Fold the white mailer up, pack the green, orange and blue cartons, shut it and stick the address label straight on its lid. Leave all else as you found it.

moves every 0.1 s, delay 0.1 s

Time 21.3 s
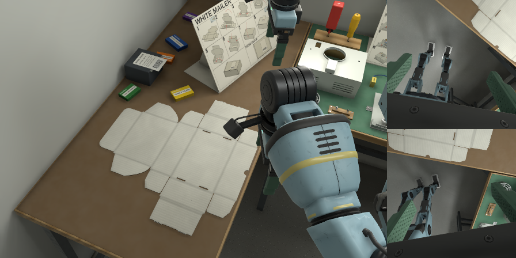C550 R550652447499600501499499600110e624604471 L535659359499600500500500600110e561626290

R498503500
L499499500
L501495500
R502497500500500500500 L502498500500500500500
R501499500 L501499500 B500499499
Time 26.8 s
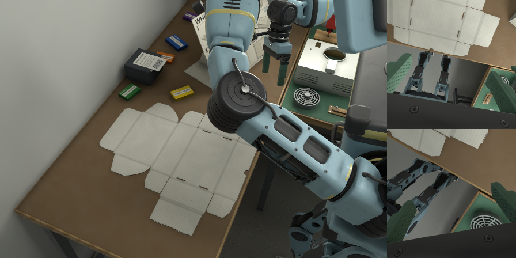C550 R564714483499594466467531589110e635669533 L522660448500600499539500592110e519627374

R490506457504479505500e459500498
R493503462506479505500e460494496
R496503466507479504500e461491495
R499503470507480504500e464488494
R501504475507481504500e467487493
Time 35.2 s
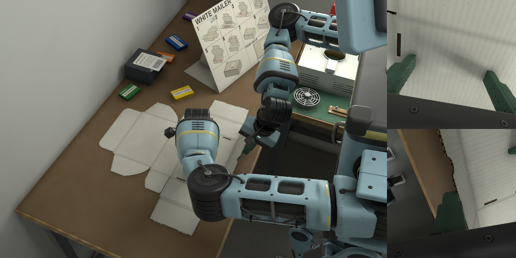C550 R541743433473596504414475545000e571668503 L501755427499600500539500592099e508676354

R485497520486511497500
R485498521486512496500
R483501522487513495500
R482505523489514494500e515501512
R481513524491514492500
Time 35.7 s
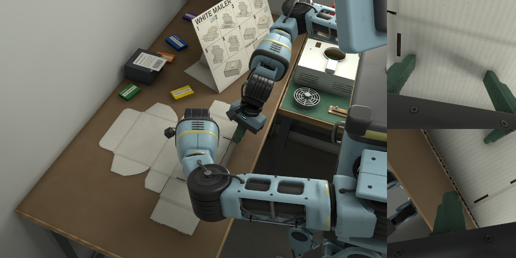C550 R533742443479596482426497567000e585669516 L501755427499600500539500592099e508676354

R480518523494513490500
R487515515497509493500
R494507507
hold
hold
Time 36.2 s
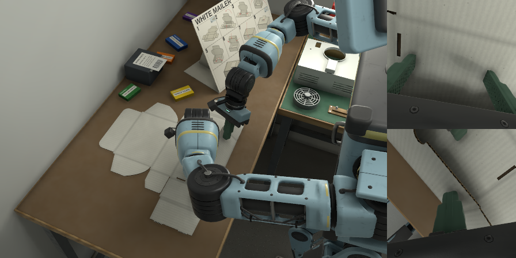C550 R527747449487596476437510577000e585671516 L501755427499600500539500592099e508676354

hold
R516495506500508496500
R534489507498516493500
R543492508497518493500
R540499510498518494500
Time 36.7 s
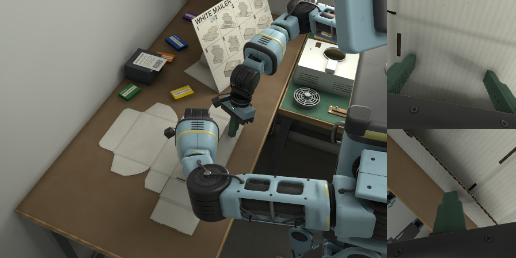C550 R534744451488596476446514583000e589670519 L501755427499600500539500592099e508676354

R533507514498519494500e528500515
R524513517498519494500
R508518520498518495500
R493522523498518494500
R481522525499520493500
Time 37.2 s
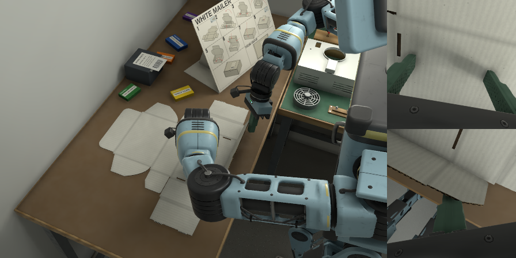C550 R548746458488596475481522596000e604671526 L502755427499600500539500592100e509676354

R474521521498520493500
R467509507497518494500
R466494499498518495500
R469492491498519496500
R473495485498518496500e476499486
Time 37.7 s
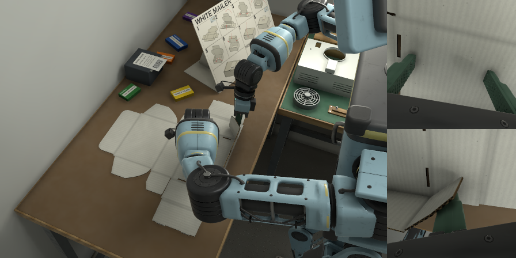C550 R534750463490597476518525595000e595674522 L502755426500600500539500592100e508676354

R477498476498514496500
R482500468499510497500
R495504460499506499500
R506506460
R507505474
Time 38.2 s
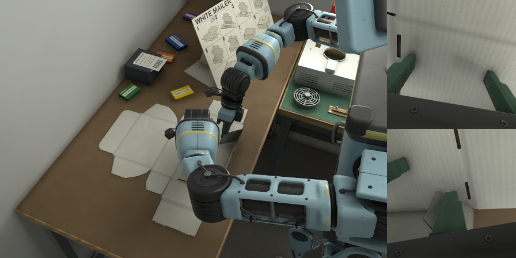C550 R527750447490597476538526589000e583677512 L502755426500600500539500592100e508676354

R500502494500500500500
R485499516503500498500
R471496532505500497500e491488496
R466494541506500497500e491486496
R469495545506500497500e493489497
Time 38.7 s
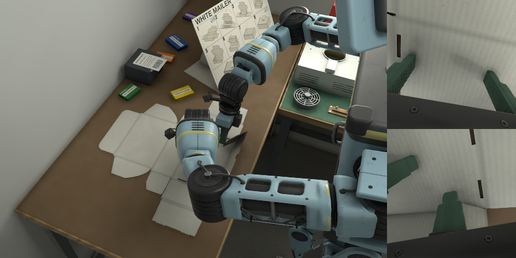C550 R523750449492598480538522590000e581675511 L502755426500600500539500592100e508676354

R476497548506500497500e496492499
R481498551506500498500e499493501
R484499553507500498500e500494502
R484502553507500497500e497496499
R483514547506500497500e491504491
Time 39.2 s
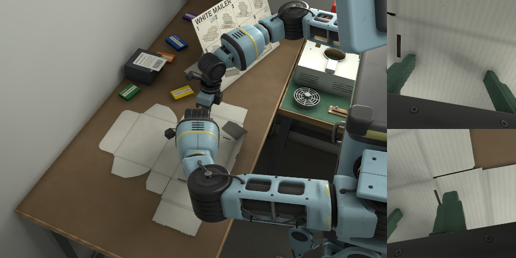C550 R510747478497600493539508592000e578671510 L502755426500600500539500592100e508676354

R482523539506500497500e487510484
R488523523
R494518508502500500500
R498510501
hold
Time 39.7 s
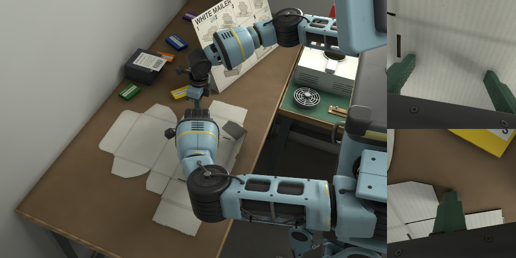C550 R504756492500600499539500592000e575675505 L502755426500600500539500592100e508676354

hold
R499504500
R499505500
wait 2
R498503498500499500500
R498501495500497500500
R496501490
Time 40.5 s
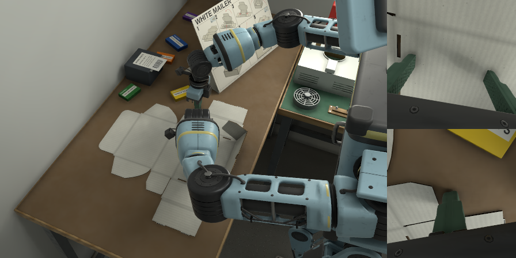C550 R504756492500600501538500592000e574675504 L502755426500600500539500592100e508676354

R494501488
R495500492
R496498495499500500500
R496493495497500501500
R496487494495500502500
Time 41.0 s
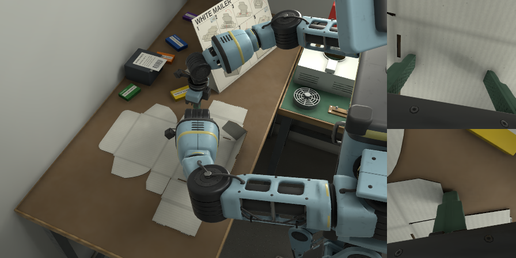C550 R503755489500600501537499593000e574674504 L502755426500600500539500592100e508676353

R495484492491499504500
R495483491487499505500
R494484489485500506500
R493487486486500506500
R492491479490501509500e510500510
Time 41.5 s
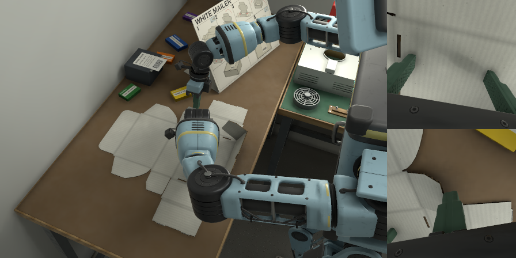C550 R502747486493598483536519591000e579673509 L502755426500600500539500592100e508676353

R491494470494502512500e509499509
R488497464499502510500
R485499463503502505500
R484509463505501499500
R486520467507500495500 L499511497
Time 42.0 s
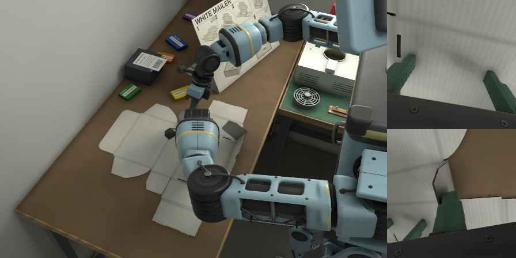C550 R497744471478595479535528589000e578673509 L502755426500600500539500592100e508676353

R490526478507499493500 L499502497
R495524489507499493500 L497491494498501501460
R498514497504500496500 L485478480499500500460
R502504499502500498540 L473470466501498500460
R511492499501500499540 L463477457501498499460
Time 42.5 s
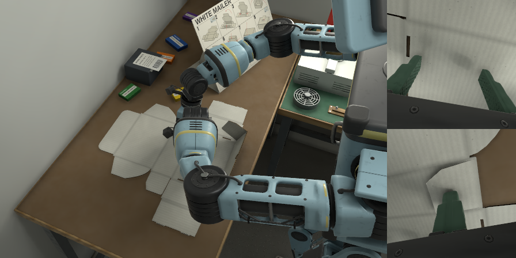C550 R493753461488599490536514592000e567676494 L497748421499600499538501592070e505671345

R519482496502500499540e507485517 L458487457500499499460
R523479493503500499540e507482517 L453497460500499499460
R525484487503500498540e505486510 L453508464500500500466
R523494480504500497540 L455523471
R520501475505500497539 L462534478
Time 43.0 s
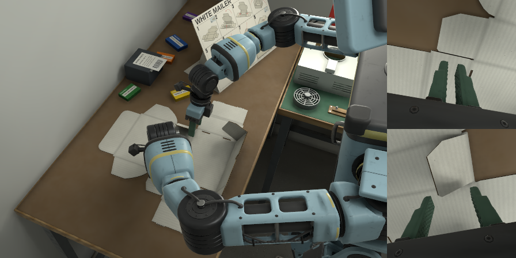C550 R503745457490599494537509593068e570669500 L474745399500600500537500593000e505670332

R519508472505500497500 L478532488
R517510474505500498500 L492520497
R513518481 L500508501
R508527489501500499500
R503528495
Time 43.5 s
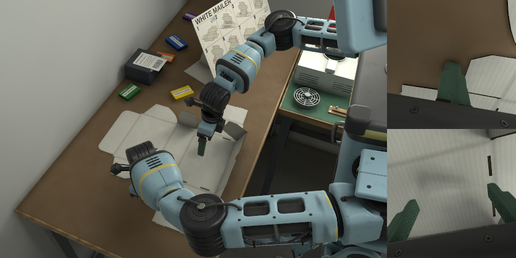C550 R511749445493600502537501593100e567671495 L466756395500600500537500593000e506674334

R500522498e498509493
R500513500e498504496
hold
hold
L501502502
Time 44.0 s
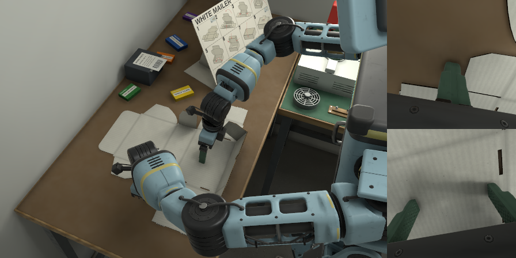C550 R512755443494600503537500593100e566674493 L466756395500600500537500593000e506674335

L503500505
L505501510
L505501513
L502500510
L501498506
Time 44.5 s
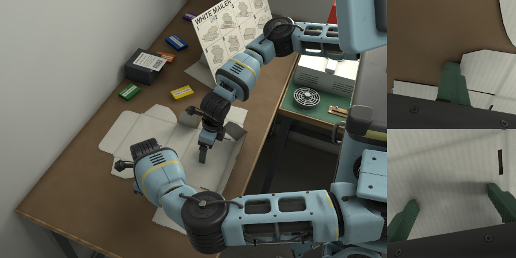C550 R512755443494600503537500593100e566674493 L468756398500600499537501593000e506674336

L501492506503500499500
L501486507505500498500
L502482509509501496500
L503481511513501495500
L504483513515500494500
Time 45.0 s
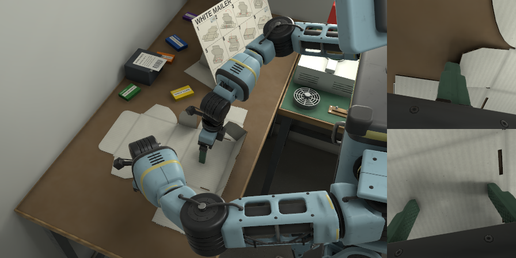C550 R512755443494600503537500593100e566674493 L468750399503600507537493593000e505672331

L505486515515500495500
L509490521514499499500
L514494529512498504500
L517498536507498506500
L515499538502498506500
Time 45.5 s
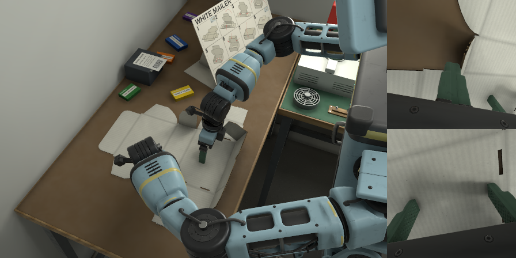C550 R512755443494600503537500593100e566674493 L473744409503596529535471589000e506674327

L514508538497500504500e498499535
L512519534492501502500
L508524523490501500500
L503522511490500499500
L500514503494500499500
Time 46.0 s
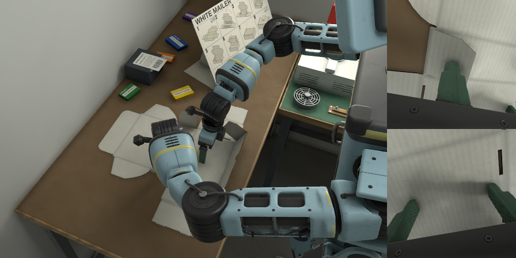C550 R512755443494600503537500593100e566674493 L480751425498598519537483591000e507675347

L497504501498500500500
L486490499500500502500
L474477499501500504500
L466473498501499505500
L466479496500499506500
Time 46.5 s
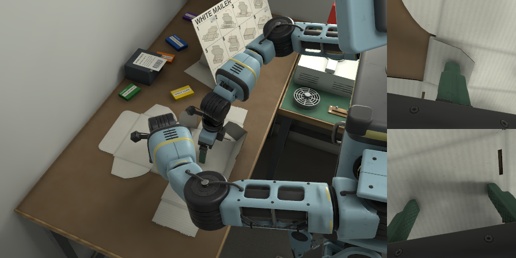C550 R512755443494600503537500593100e566674493 L473747425495599516537487592000e506672348

L472494492495500507500
L482507488490500508500
L498507489492500506500
L512498491498500504500
L518492491501500503500
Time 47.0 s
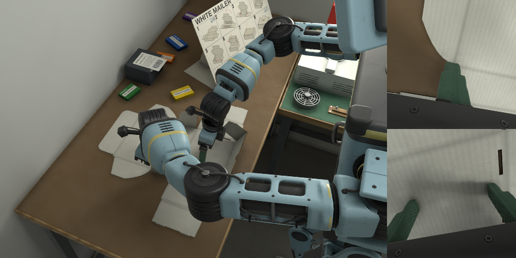C550 R512755443494600503537500593100e566674493 L464744420483598507537500593000e505668348

L523492490501500503500
L526493490501500503500
L526492490501500503500
L528496489501500503500
L529500488501500504500
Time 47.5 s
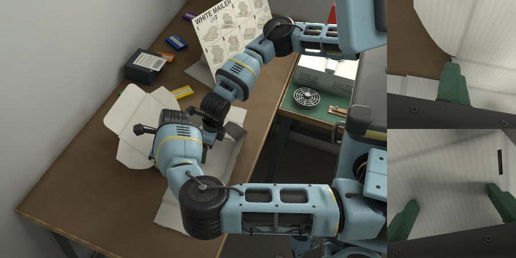C550 R512755443494600503536500593100e566674493 L475736416473596511537500593000e504663336

L528505488501500503500
L526508489501500503500
L521511490501500503500
L516512492501500502500
L508510495
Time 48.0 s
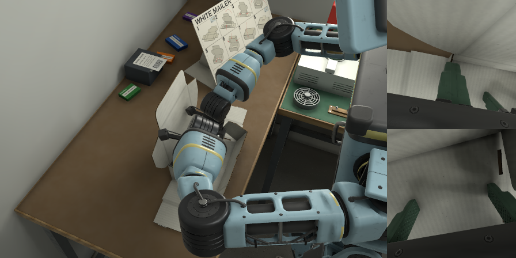C550 R512755443494600503536500593100e566674493 L488736411464592514537500593000e504664329

L502507498
L500506499
hold
R500510501
R500498501
R500482501500500501460
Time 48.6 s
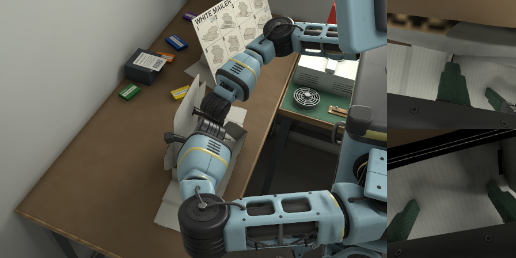C550 R512755443494600503536499593100e566674493 L489737410464592514537500593000e504664328

R502460504501500504460
R506448509503499508460e509467522
R511456523504499512467e519469531
R513472536506499515500e528478536
R511501539507500517500
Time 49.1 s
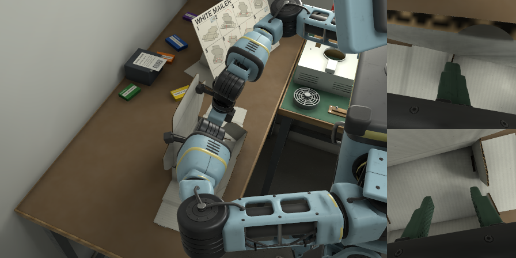C550 R515734450479598508535500594050e570663503 L489737410464592514537500593000e504664328

R509527532507500518500
R513545516505500513500
R515548501503500508500
R509535497e501522496
R500518499e498508496
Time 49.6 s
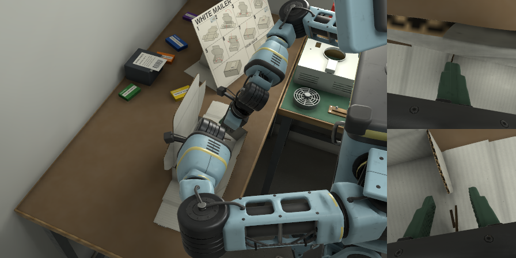C550 R522751460457589516535500594050e581673512 L489737410464592514537500593000e504664328

R491508503e497502497
R488509505e497503496
R488510505e497504496
R490509504500500500460e497504497
R495508502500500501460
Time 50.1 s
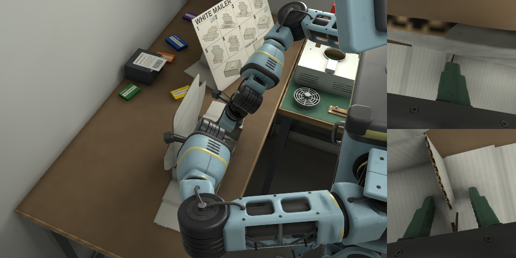C550 R517753462457589516535500594049e580672511 L489737410464592514537500593000e504664328

R499506501501500501460
R501505500501500501472
hold
hold
hold
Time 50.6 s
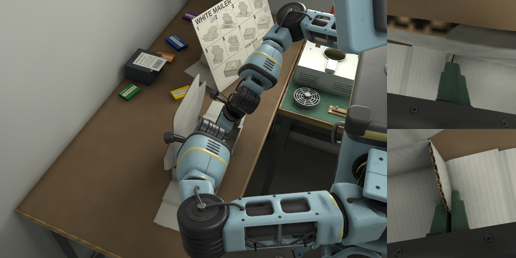C550 R516753462457589516534500594002e579673510 L489737410464592514537500593000e504664328

R502510502500501501500
R502513501
R502514502
R502514502
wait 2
L500497499
L503488497
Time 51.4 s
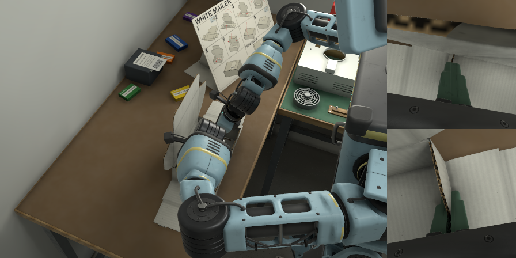C550 R516754462457589516535500594002e579673510 L489737410464592514537500593000e504664328

L514486486499499495500
L528491473497499491500
L535496466495499489500e503491475
L537498465495499488500
L539500467495499487500
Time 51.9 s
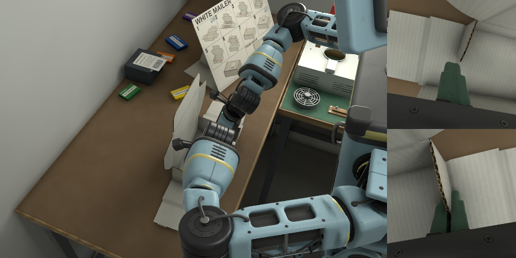C550 R516754462457589516535500594002e579673510 L503732396478597509536500593000e505660317

L541504468494500485500
L538511472494500486500
L531519477495500487500
L514531488496500492500
L495539499
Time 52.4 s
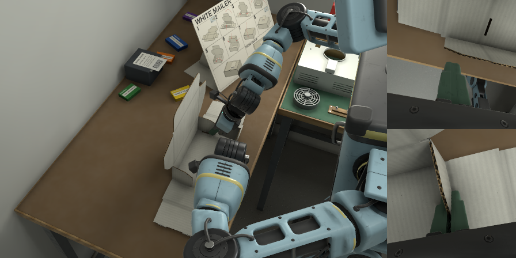C550 R516754462457589516535500594002e579673510 L520737383499600501536500593000e507662310

L477535511e498513514
L467524520e496507521
L469513531
L477506540
L491501545
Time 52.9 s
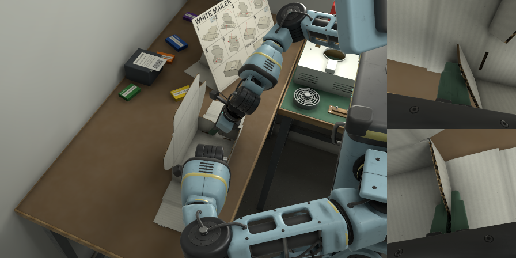C550 R516754462457589516535500594002e579673510 L507751395500600500536500593000e505669323

L507500545
L525501537
L534502527
L524502514
L507497504
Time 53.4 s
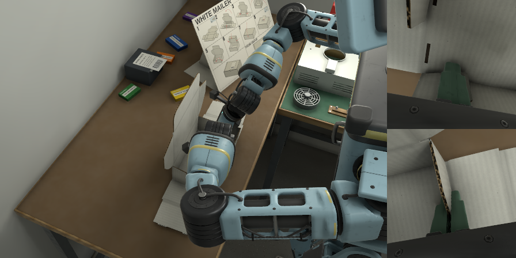C550 R516754462457589516535500594002e579673510 L517751412500600500536500593000e505672339

L490478496
L480458492500500499540
L475452485500500499540
L474460478500500499540
L469478467500500500536e500482464
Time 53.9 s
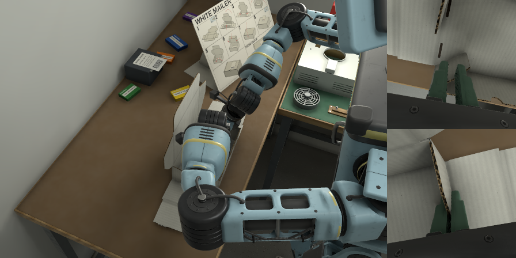C550 R516754462457589516535500594002e579673510 L508733406500600500536500593026e504662330

L465497459
L464508454500500499500
L467512453502500499500
L473519453504500499500
L479528456505500498500
